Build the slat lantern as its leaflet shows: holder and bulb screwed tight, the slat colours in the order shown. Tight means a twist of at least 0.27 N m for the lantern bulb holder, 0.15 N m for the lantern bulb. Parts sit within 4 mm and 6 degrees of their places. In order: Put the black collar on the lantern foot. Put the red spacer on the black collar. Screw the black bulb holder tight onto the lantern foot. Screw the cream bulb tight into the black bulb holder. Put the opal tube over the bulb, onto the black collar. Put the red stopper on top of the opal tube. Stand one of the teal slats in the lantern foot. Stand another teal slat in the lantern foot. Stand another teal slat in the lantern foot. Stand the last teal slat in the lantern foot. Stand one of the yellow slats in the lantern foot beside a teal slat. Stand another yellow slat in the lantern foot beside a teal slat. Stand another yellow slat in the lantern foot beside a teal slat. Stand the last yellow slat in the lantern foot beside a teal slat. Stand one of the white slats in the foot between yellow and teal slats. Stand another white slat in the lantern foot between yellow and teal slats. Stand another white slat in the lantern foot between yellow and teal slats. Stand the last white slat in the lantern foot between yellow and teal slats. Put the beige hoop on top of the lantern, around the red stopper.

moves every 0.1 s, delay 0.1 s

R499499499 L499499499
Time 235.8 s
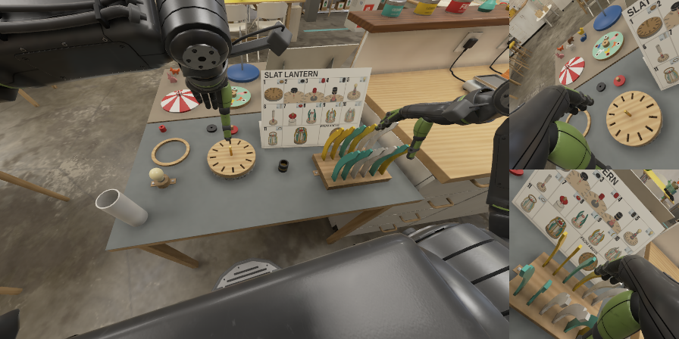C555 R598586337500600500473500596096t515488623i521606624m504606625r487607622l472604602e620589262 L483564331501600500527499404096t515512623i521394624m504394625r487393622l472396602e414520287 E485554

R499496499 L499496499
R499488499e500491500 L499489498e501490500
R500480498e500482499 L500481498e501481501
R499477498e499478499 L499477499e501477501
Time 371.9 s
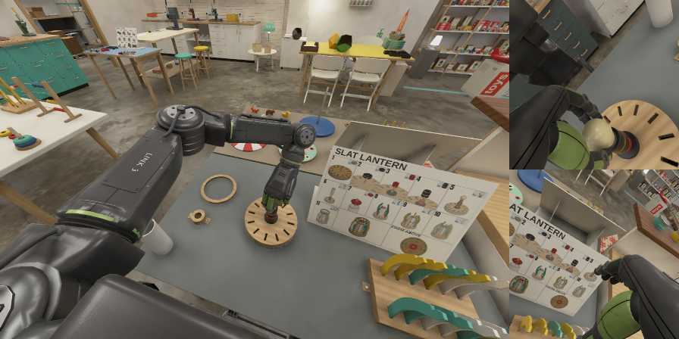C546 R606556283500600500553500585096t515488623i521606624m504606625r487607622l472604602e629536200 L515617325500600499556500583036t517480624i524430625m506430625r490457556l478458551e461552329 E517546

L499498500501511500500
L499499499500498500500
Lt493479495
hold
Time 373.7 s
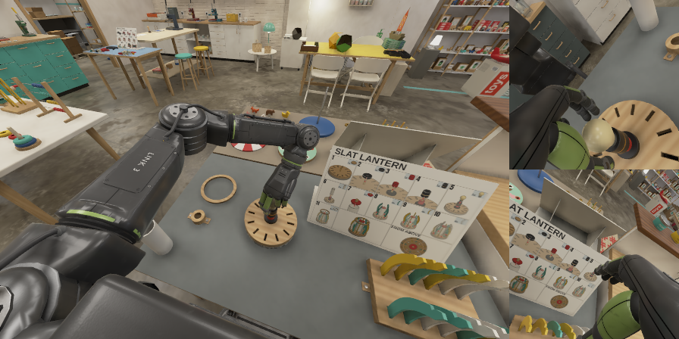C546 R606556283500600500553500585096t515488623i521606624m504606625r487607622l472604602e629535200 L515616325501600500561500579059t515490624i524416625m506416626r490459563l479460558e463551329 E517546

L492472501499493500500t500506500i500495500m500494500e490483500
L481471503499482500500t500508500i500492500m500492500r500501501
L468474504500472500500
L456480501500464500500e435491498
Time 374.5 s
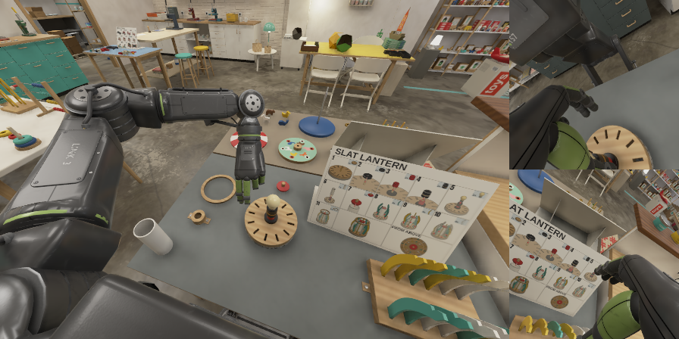C546 R606556283500600500553500585096t515488623i521606624m504606625r487607622l472604602e629536200 L488599325501600500488500599074t515498624i524408625m506408625r490460566l479461559e415541321 E517546

L444500484499465500500e427509453
L444503483499467500500
L444505483499469500500
L445506483500470500500
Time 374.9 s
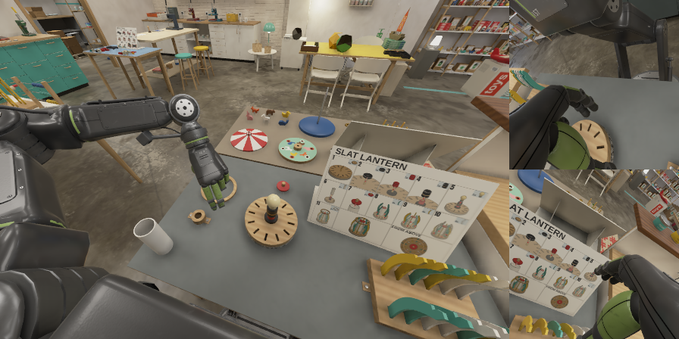C546 R606556283500600500553500585096t515488623i521606624m504606625r487607622l472604602e629536200 L467599319500600500444500583074t515498624i524408625m506408625r490460566l479461559e392545305 E517546

L446508482500471500500
L447511481499473500500
L447513482499474500500
L451514484500476500500e489524431
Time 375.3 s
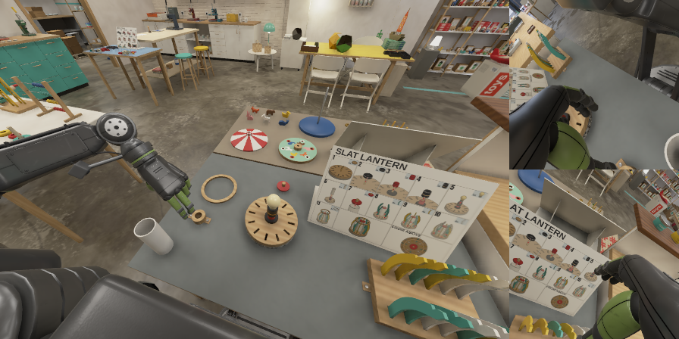C546 R606556283500600500553500585096t515488623i521606624m504606625r487607622l472604602e630536200 L443603312500600500414500551074t515498624i524408625m506408625r490460566l479461559e374556274 E517546

L456514485500480500500
L468511489499486500500
L480507494499491501500
L491503498
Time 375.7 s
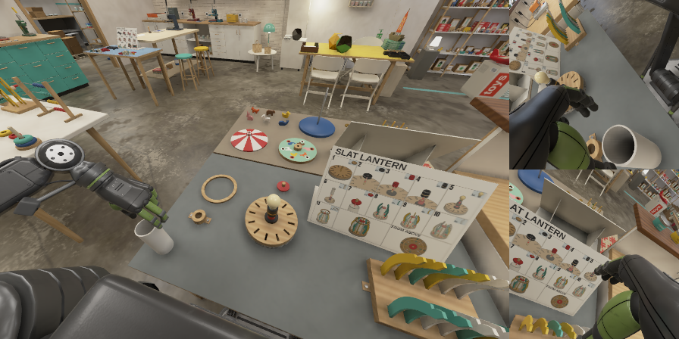C546 R606556283500600500553500585096t515488623i521606624m504606625r487607622l472604602e630536201 L425609306501600500403501523074t515498624i524408625m506408625r490460566l479461559e371564249 E517546

L497501500500499501500
hold
hold
L501499500
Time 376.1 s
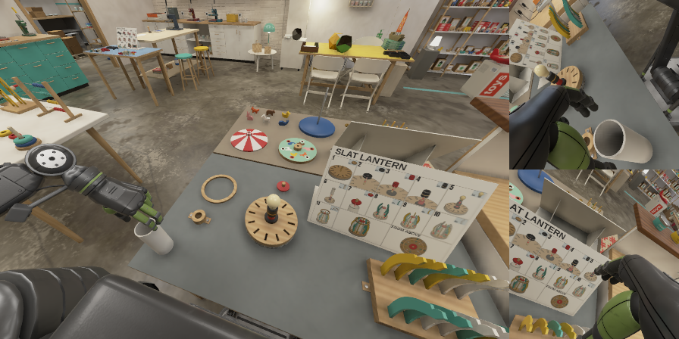C546 R606556283500600500553500585096t515488623i521606624m504606625r487607622l472604602e630536201 L422610306500600500402500520074t515498624i524408625m506408625r490460566l479461559e371565245 E517546

hold
L502499500
L503499501
L503499501
hold
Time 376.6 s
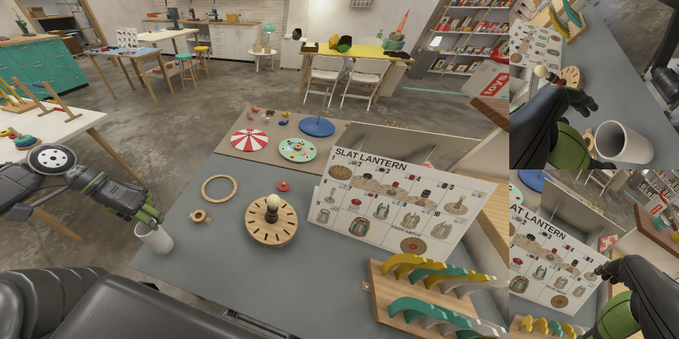C546 R606556283500600500553500585096t515488623i521606624m504606625r487607622l472604602e630536201 L423609306500600500402500520074t515498624i524408625m506408625r490460566l479461559e371564246 E517546

hold
L499505499
L498511498
L498517498
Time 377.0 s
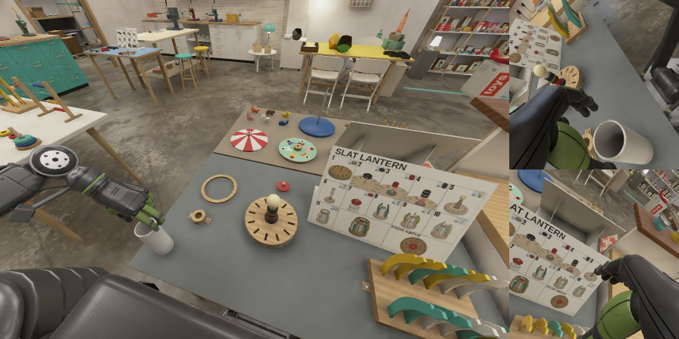C546 R606556283500600500553500585096t515488623i521606624m504606625r487607622l472604602e629536201 L423611305500600500402500520074t515498624i524408625m506408625r490460566l479461560e371564246 E517546

L499521498e501504498
L499519499e500503497
L500513500t500494500i500506500m500505500
L501506500500499500500
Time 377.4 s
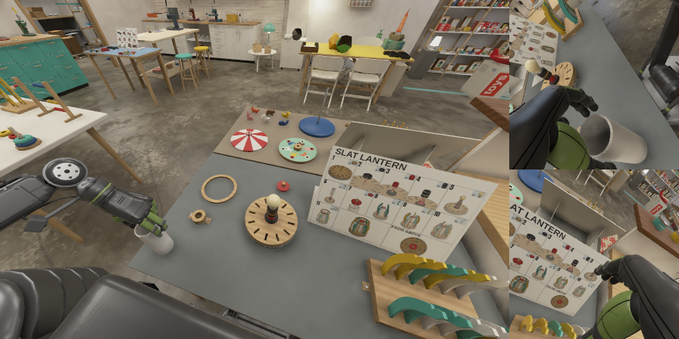C546 R606556283500600500553500585096t515488623i521606624m504606625r487607622l472604602e630536201 L422619305500600500402500520074t515498624i524409625m506409626r490460566l479461560e371565245 E517546

Li500506500m500505500
Lt500495500i500506500m500505500
Lt500495500i500506500m500505500
Li500505500m500505500
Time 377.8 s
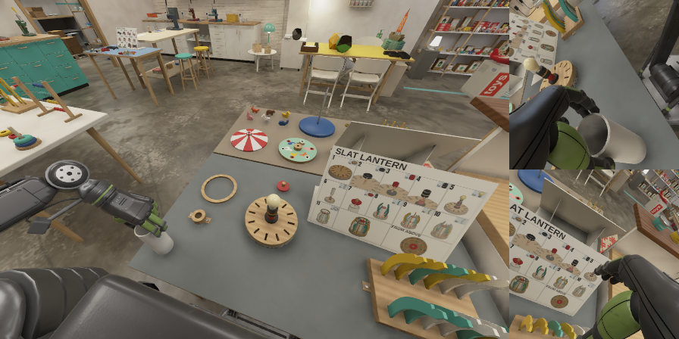C546 R606556283500600500553500585096t515488623i521606624m504606625r487607622l472604602e629536201 L422620305500600500402500519060t515491624i524417625m506415626r490460566l479461559e371565245 E517546

Lt500496500i500505500m500505500
Lt500501500i500505500m500505500
Li499500500m500505500
Lt500496500i499501500m500501499
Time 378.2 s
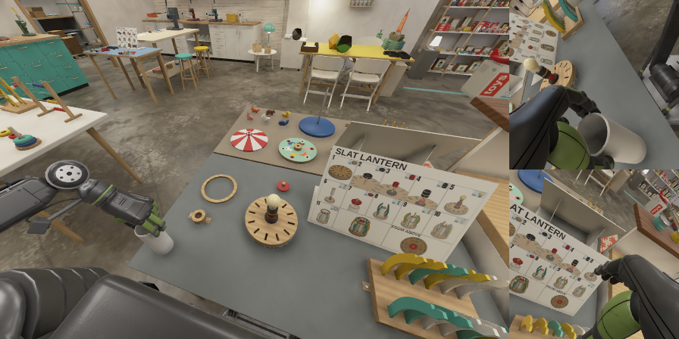C546 R606556283500600500553500585096t515488623i521606624m504606625r487607622l472604602e630536201 L422620305500600500402500519054t515490624i524422625m506421626r490460566l479461559e371565245 E517546

Lt500487499i499503500m500502499r500500498l500500498
Lt501481498i500508499m500505498r500500497
Lt501481498i499509499m500508498l501500497
Li499511499m500510498r500500497
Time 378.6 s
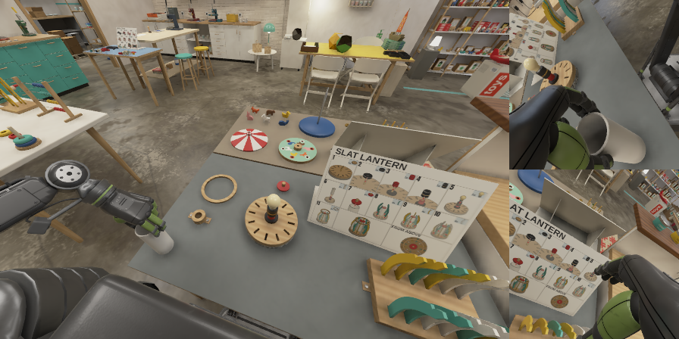C546 R606556283500600500553500585096t515488623i521606624m504606625r487607622l472604602e630536201 L422620305500600500402500519051t515487624i524421625m506421625r490460563l479460557e371565245 E517546

Lt501482498r500500497l501499498
Ll501500498
Lr500500497l500500498
L500499501
L502494502r500499497l500500498
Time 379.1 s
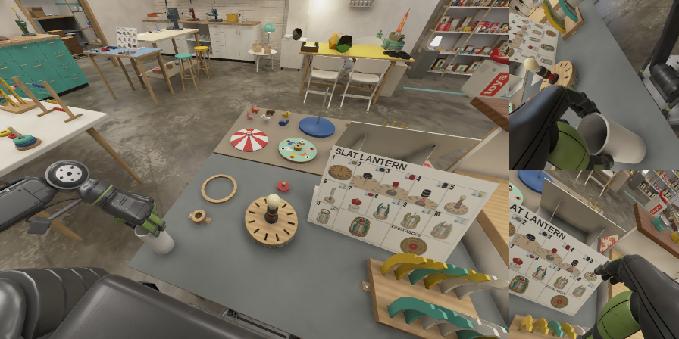C546 R606556283500600500553500585096t515488623i521606624m504606625r487607622l472604602e630536201 L422620305500600500402500519051t515488624i524422626m506421625r490460560l479460554e371565245 E517546

L507486505
L518477511l500499498
L528469518500498500500
L536465522500496500500r499499499
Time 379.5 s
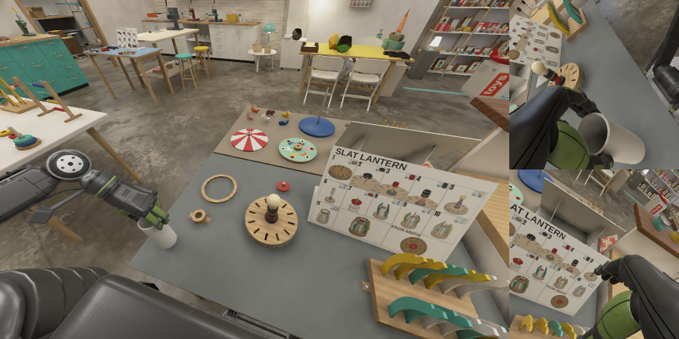C546 R606556283500600500553500585096t515488623i521606624m504606625r487607622l472604602e630536201 L428613308500600500402500519051t515488624i524422626m506421625r491459557l479460552e371564249 E517546

L540465523500495500500
L542466522499493499500r499499499l500499499
L542466521500491499500
L543466519500489500500
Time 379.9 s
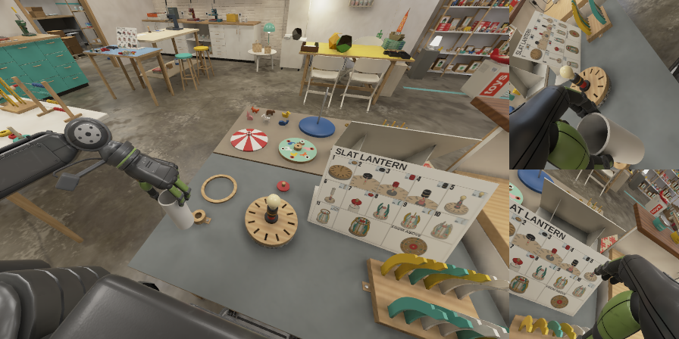C546 R606556283500600500553500585096t515488623i521606624m504606625r487607622l472604602e629536200 L445598318500600500400500509051t515488624i524422626m506421625r490458556l478459551e372558266 E517546

L545467518500486500500r500498499
L546468516500483499500
L547469514500481499500e518477536
L548470511500479499500
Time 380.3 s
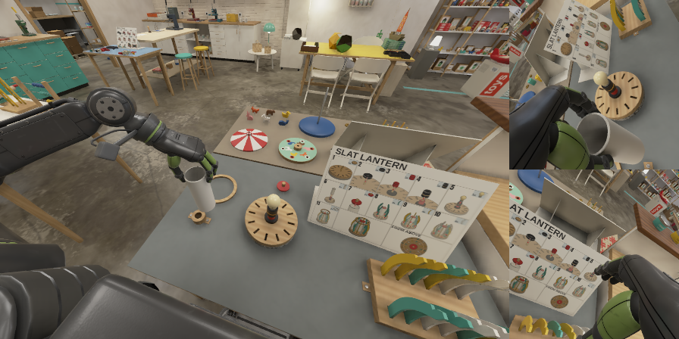C546 R606556283500600500553500585096t515488623i521606624m504606625r487607622l472604602e629536200 L465585325500600500401500487051t515488624i524422626m506421625r490457556l478458551e377551283 E517546

L549472509500476500500
L551475506500472500500
L552477504500469499500e541459534
L551482501500466499500
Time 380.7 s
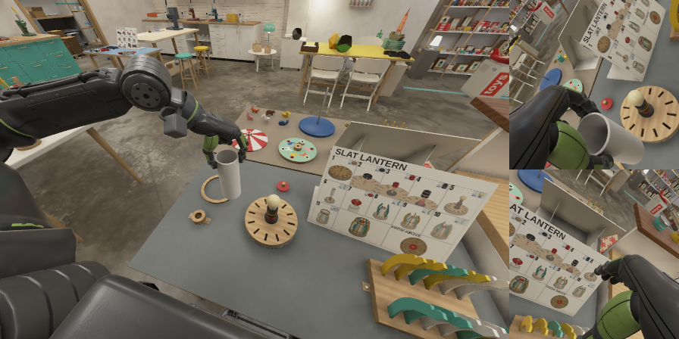C546 R606556283500600500553500585096t515488623i521606624m504606625r487607622l472604602e629536200 L487574329499600499413499451051t515488624i524422626m506421625r490457556l478458551e389538300 E517546

L548487498500464500500
L545495495500462500500
L543502492500460500500
L533506492501465499500e567469510
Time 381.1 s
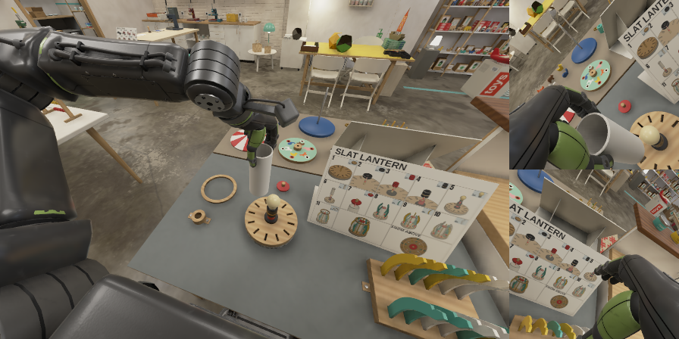C546 R606556283500600500553500585096t515488623i521606624m504606625r487607622l472604602e629535200 L507570328499600499451499413051t515488624i524422626m506421625r490457556l478458551e413519312 E517546

L521506493501475499500e548480503
L509504496500487499500
L501501498500495500500
hold
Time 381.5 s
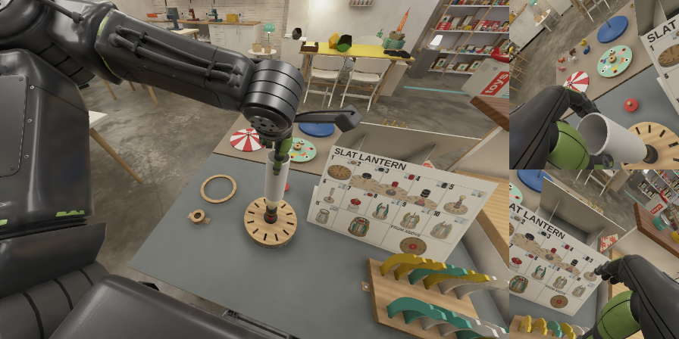C546 R606556283500600500553500585096t515488623i521606624m504606625r487607622l472604602e628535200 L515573326500600500480500402051t515488624i524422626m506421625r490457556l478458551e434510315 E517546

Lt502481497
hold
hold
L499499499
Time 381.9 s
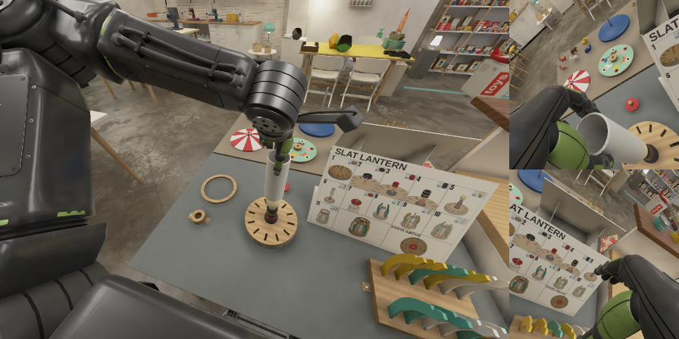C546 R606556283500600500553500585096t515488623i521606624m504606625r487607622l472604602e629536200 L516573326500600500480500402051t515488624i524422626m506421625r490457556l478458551e435509315 E517546

L497499498
hold
hold
hold
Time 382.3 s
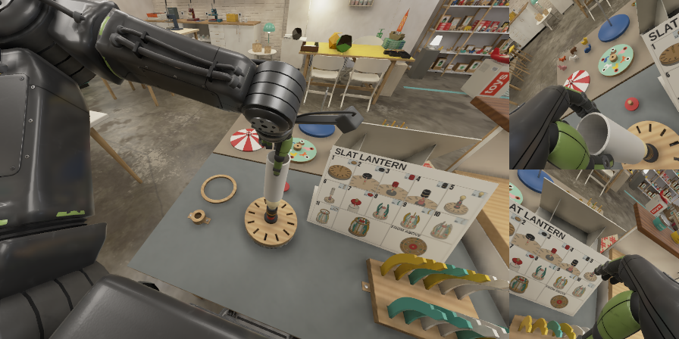C546 R606556283500600500553500585096t515488623i521606624m504606625r487607622l472604602e629536200 L515573326500600500480500402051t516488624i524422626m506421625r490457556l478458551e435510315 E517546

hold
L499502500500500499500
L500505500
L499510500501500499500
L499516500
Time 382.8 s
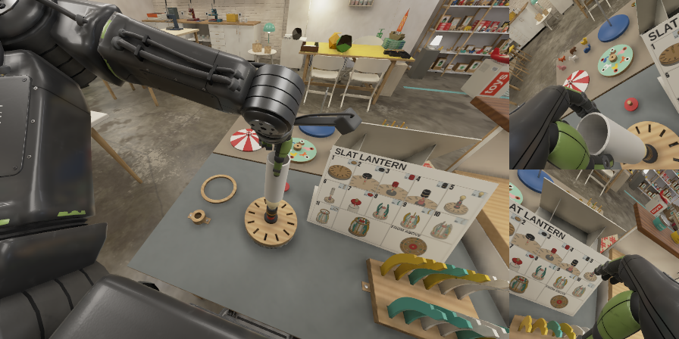C546 R606556283500600500553500585096t515488623i521606624m504606625r487607622l472604602e629536200 L516574326500600500480500402051t516488624i524422626m506421625r490457556l478458551e435510315 E517546

L499520500
L499521500
L499521500
L499521499e507507505
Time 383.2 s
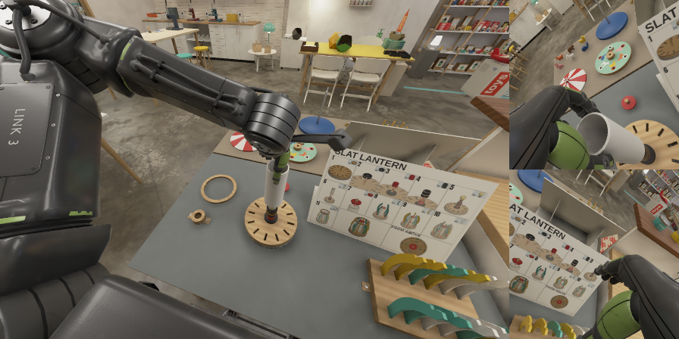C546 R606556283500600500553500585096t515488623i521606624m504606625r487607622l472604602e629536200 L516584326501600501480501402051t516488624i524422626m506421625r490457556l478458551e437515319 E517546

L498522499
L498522499
L498522500
L499521500
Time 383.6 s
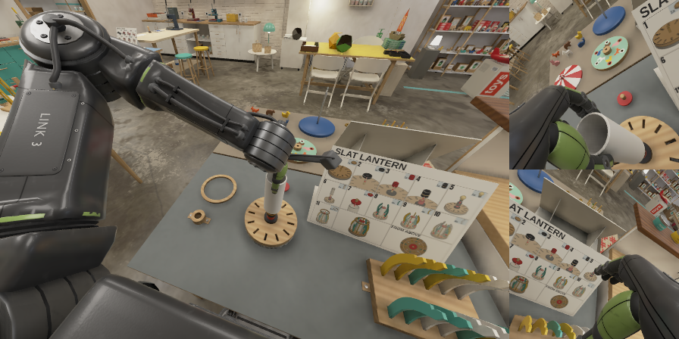C546 R606556283500600500553500585096t515488623i521606624m504606625r487607622l472604602e629536200 L516592326501600501480501402051t516488624i524422626m506421625r490457556l478458551e439518321 E517546

L499521499
L499519499i499510498m500508499e507509505
L498515499e506506503
L498509499
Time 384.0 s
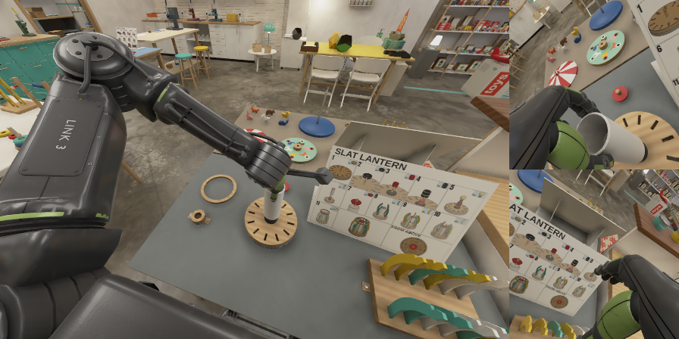C546 R606556283500600500553500585096t515488623i521606624m504606625r487607622l472604602e629536200 L516602326501600501480501402051t516487624i524422626m506421625r490457556l478458551e442523323 E517546

L498504499
L499500500
L499499500
hold
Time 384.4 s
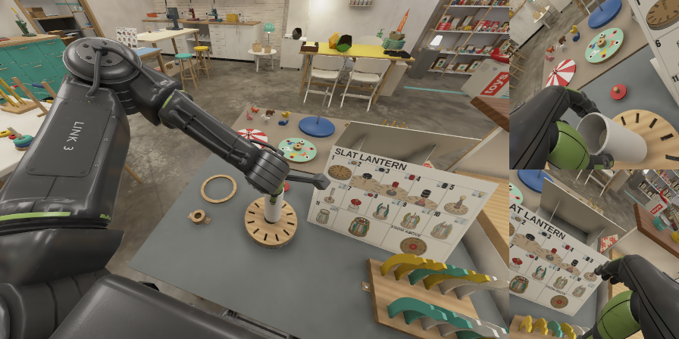C546 R606556283500600500553500585096t515488623i521606624m504606625r487607622l472604602e629536200 L516605326501600501480501402051t516487624i524422625m506421626r490457556l478458551e443525324 E517546

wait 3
L498498500
hold
hold
L498499499
hold
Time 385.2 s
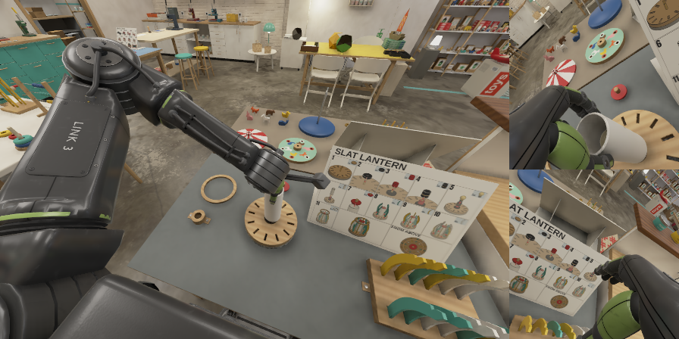C546 R606556283500600500553500585096t515488623i521606624m504606625r487607622l472604602e629536200 L516605327501600501480501402051t516487624i524422625m506421626r490457556l478458551e443525324 E517546

L499500499500500501500
L500502498500500502500
L500503498501500502500
L500503498501500502500
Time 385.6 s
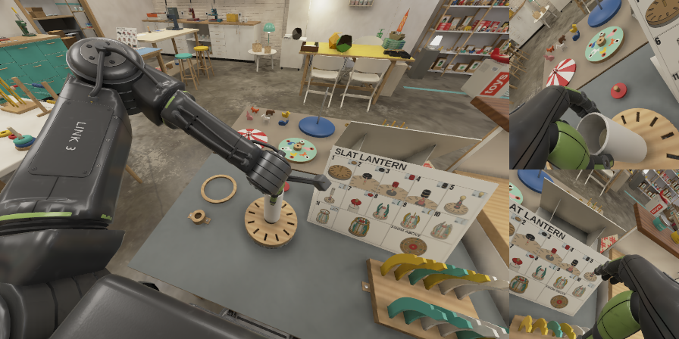C546 R606556283500600500553500585096t515488623i521606624m504606625r487607622l472604602e629536200 L516606326499600501480501402051t516487624i524422625m506421626r490457556l478458551e444525324 E517546

L500503498501500502500
L499503499
L499502499
L498502499
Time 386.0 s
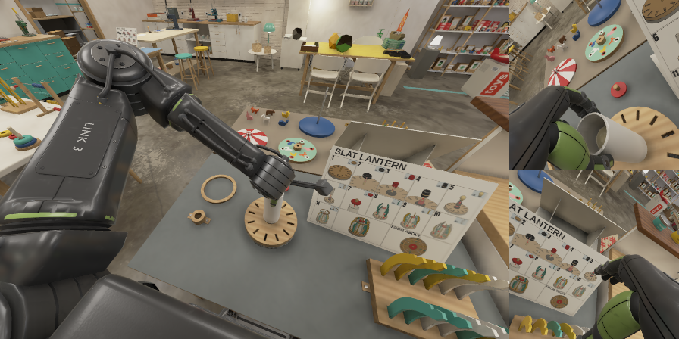C546 R606556283500600500553500585096t515488623i521606624m504606625r487607622l472604602e629536200 L516607326497600502480502402051t516487624i524422625m506421626r490457556l478458551e446525325 E517546

L498502499
L499502500
L499503500
L499498499
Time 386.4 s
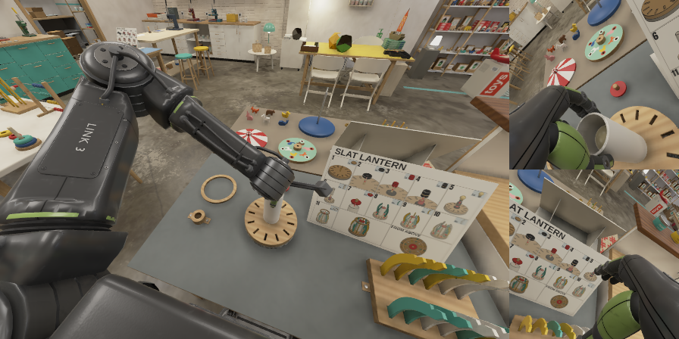C546 R606556283500600500553500585096t515488623i521606624m504606625r487607622l472604602e629536200 L516608326497600502480501402051t516488624i524422625m506421626r490457556l478458551e447526325 E517546

L499495499
Lt500481498
hold
hold
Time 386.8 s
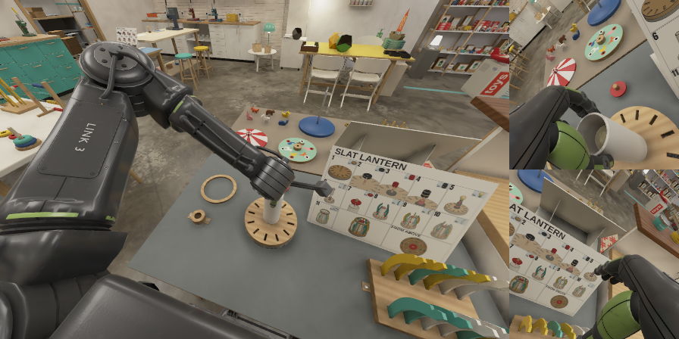C546 R606556283500600500553500585096t515488623i521606624m504606625r487607622l472604602e629536200 L516608326497600502480502402051t515488624i524422625m506421626r490457556l478458551e447526325 E517546

hold
L498497500
L498494500
L499493499
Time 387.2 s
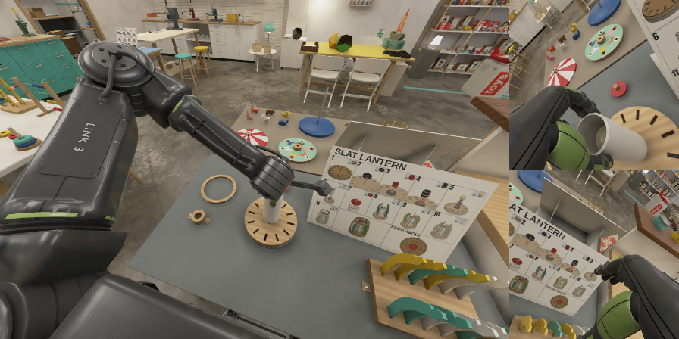C546 R606556283500600500553500585096t515488623i521606624m504606625r487607622l472604602e629536200 L516607326497600502480501402051t515488625i524422625m506421626r490457556l478458551e446526325 E517546

L499494499
L499496499
hold
hold
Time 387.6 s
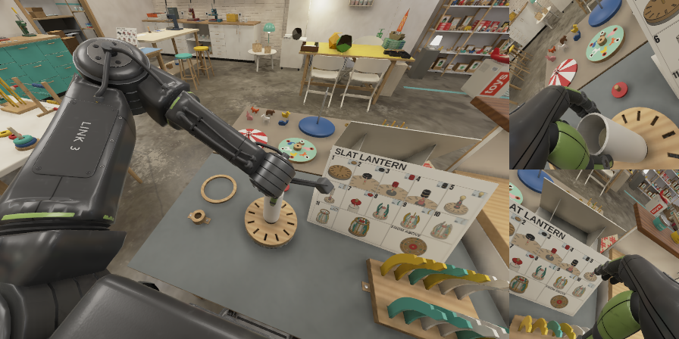C546 R606556283500600500553500585096t515488623i521606624m504606625r487607622l472604602e629536200 L516606326497600502480501402051t515488625i524422625m506421626r490457556l478458551e446525324 E517546

Lt502481497
L499501499
L499503499
L499503499
L499502499
L499502499
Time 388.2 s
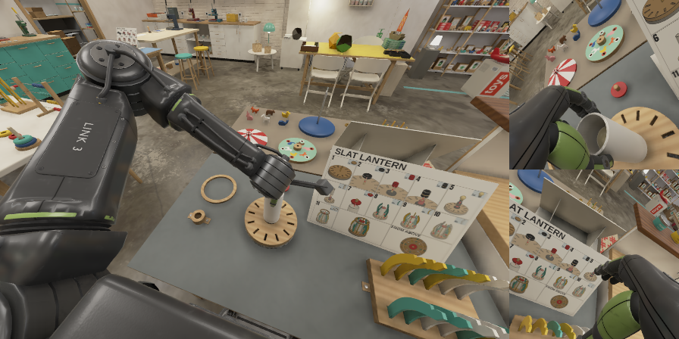C546 R606556283500600500553500585096t515488623i521606624m504606625r487607622l472604602e629536200 L516607326497600502480502402051t515488624i524422625m506421626r490457556l478458551e446526325 E517546

L499502499
L498502499
L498502500
L499499499
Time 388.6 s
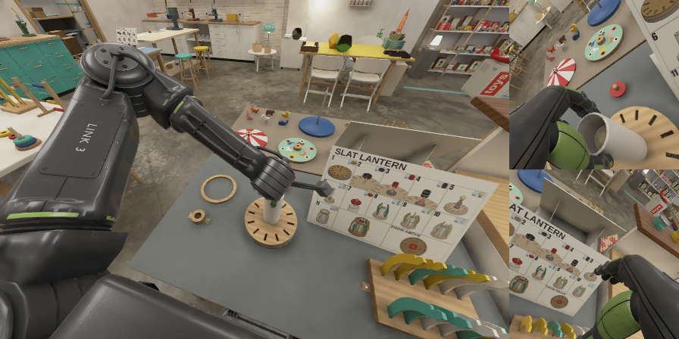C546 R606556283500600500553500585096t515488623i521606624m504606625r487607622l472604602e629536200 L516608326497600502480502402051t515487624i524422625m506421626r490457556l478458551e447526325 E517546

hold
L498499500
hold
hold
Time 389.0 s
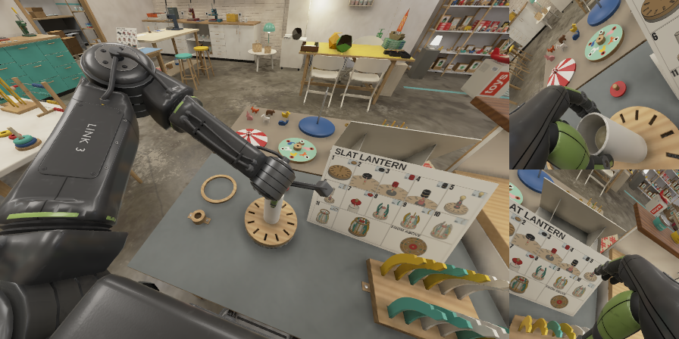C546 R606556283500600500553500585096t515488623i521606624m504606625r487607622l472604602e629535200 L516608326497600502480501402051t515488624i524422625m506421626r490457556l478458551e447526325 E517546

hold
L499497499
L499495499
L499493500
L499493500
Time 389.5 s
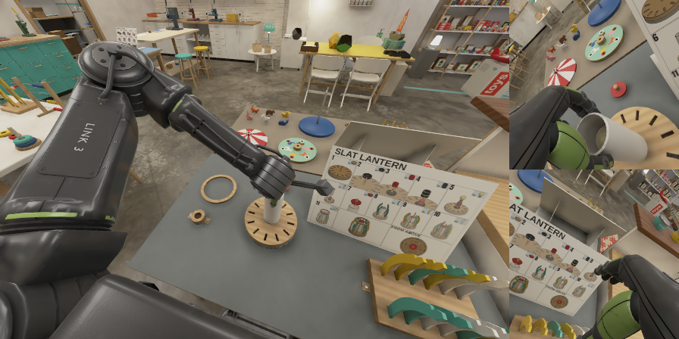C546 R606556283500600500553500585096t515488623i521606624m504606625r487607622l472604602e629536200 L516607326497600502480501402051t515487624i524422625m506421626r490457556l478458551e446526325 E517546

hold
hold
L498499499
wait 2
L499500499
L499501499
